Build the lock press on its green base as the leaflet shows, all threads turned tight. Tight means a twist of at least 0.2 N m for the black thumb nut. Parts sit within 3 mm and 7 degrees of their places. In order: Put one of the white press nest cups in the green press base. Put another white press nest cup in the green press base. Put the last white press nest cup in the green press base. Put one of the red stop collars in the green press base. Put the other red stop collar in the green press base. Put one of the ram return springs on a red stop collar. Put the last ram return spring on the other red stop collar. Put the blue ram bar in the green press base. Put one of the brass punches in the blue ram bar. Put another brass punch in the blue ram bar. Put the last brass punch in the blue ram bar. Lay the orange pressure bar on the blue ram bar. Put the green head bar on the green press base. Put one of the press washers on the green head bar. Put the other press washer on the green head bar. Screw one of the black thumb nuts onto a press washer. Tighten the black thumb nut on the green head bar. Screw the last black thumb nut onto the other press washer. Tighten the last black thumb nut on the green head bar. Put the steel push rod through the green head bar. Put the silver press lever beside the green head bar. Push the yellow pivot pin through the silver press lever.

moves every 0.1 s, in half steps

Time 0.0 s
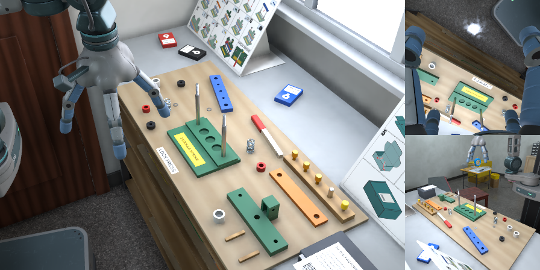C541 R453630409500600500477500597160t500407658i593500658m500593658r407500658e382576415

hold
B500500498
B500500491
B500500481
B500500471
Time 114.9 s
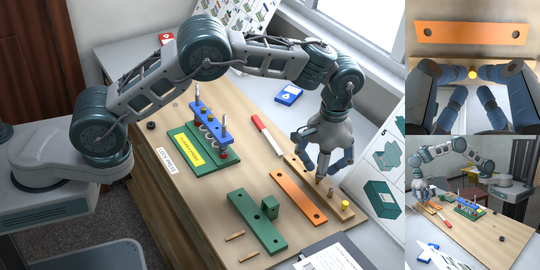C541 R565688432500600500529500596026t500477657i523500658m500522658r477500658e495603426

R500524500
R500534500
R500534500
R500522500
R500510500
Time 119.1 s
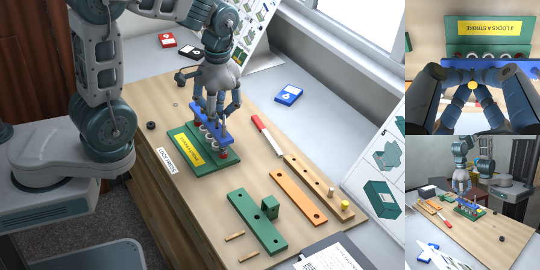C541 R503672465500600500530500595010t500485657i515500657m500515657r485500657e449576429

hold
R500500500
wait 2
R500504500
R501508501
R501510501
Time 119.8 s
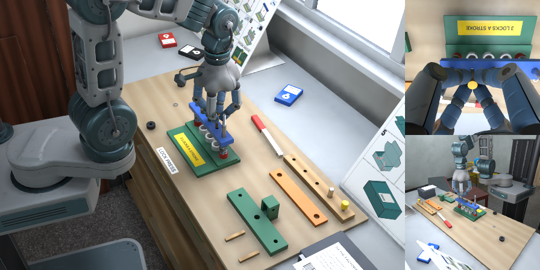C541 R503673465500600500530500595010t500485657i515500657m500515657r485500657e449576429

R500510500
R500512500
R500512500
R500512500
R500510500
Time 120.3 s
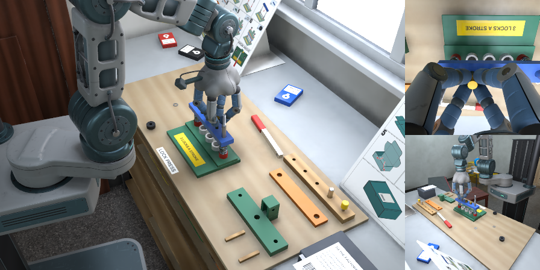C541 R503676465500600500530500595010t500485657i515500657m500515657r485500657e450576430

R500510500
R500510500
R500512500
R500512500
R500510500
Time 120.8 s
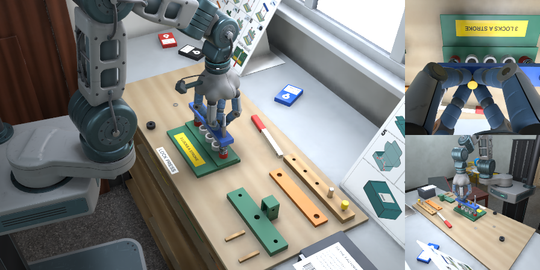C541 R503679465500600500530500595010t500485657i515500657m500515657r485500657e452576431

R499508499
hold
R500502500
hold
hold
Rt500504498i493500496m500492496r507500496
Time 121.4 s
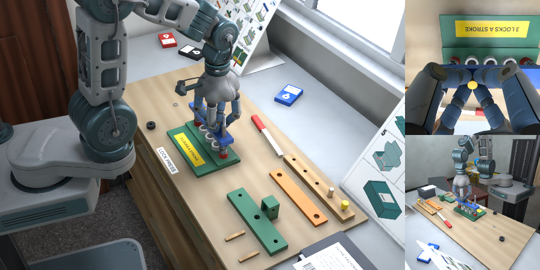C541 R503680465500600500530500595010t500485657i515500657m500515657r485500657e452577431

Rt500499500i499500500m500499500r499500500
Rt500498500i502500500m500502500r498500500
Rt500496500i504500500m500504500r496500500
R500500500t500490500i511500500m500512500r489500500
Rt500478500i523500500m500526499r478500500
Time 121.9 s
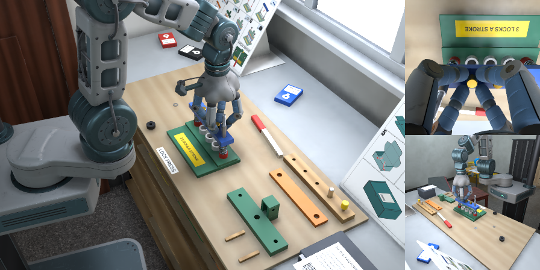C541 R503680465500600500530500595027t500476657i523500657m500522657r477500657e452577431

Rt500480500i521500500m500525499r479500500
Rt500487500i516500500m500515500
Ri507500500m500505500
Ri502500500
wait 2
R500490500
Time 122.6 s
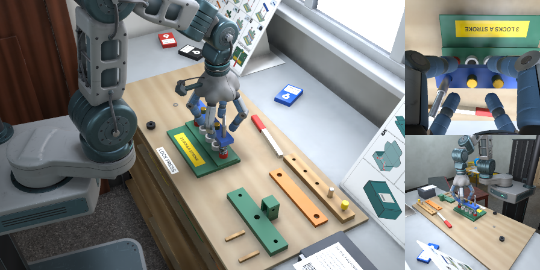C541 R503680465500600500530500595063t500459657i541500658m500541657r459500657e452577431

R500474500
R501450499
R504422496
R519408485
R542412466
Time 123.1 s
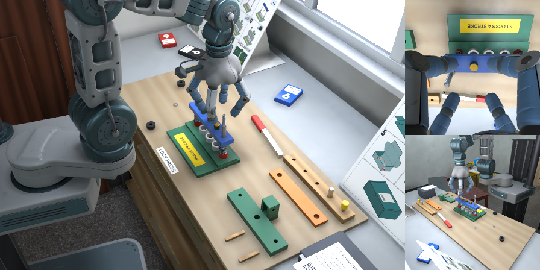C541 R505665464501600500530500595063t500459657i541500658m500541657r459500657e447576427

R566438446
R582474431
R589508424
R590530422
R586548427
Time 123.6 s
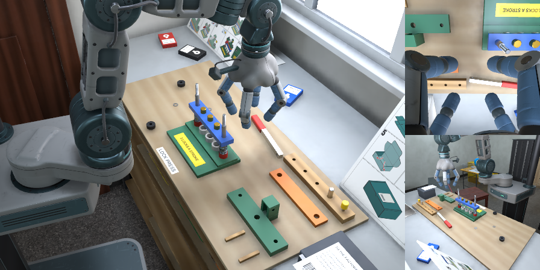C541 R524659447500600500530500595063t500459657i541500658m500541657r459500657e458578425

R580564433
R576576437
R571582440
R567582442
R564582445
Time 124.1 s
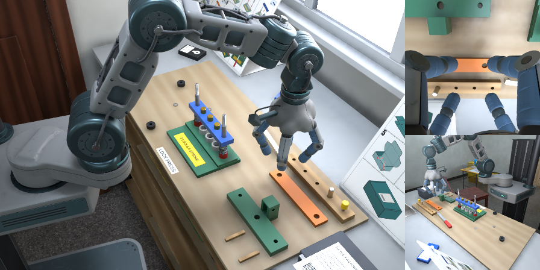C541 R544678431499600500530500595063t500459657i541500658m500541657r459500657e477587422

R553580457
R531576475
R512562490
R503544497
R500526500
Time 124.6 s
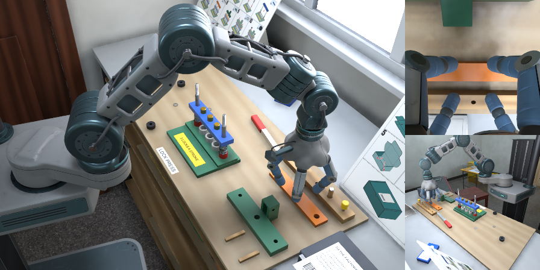C541 R551695424500600500530500595063t500459657i541500658m500541657r459500657e488595420

R500512500
hold
hold
hold
R501510501500502500500
R501522501
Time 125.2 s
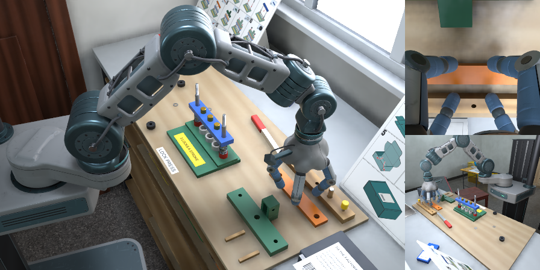C541 R551697425500600500531500595063t500459657i541500658m500541657r459500657e489596420

R501526501
R500520500
R500510500
R500504500
hold
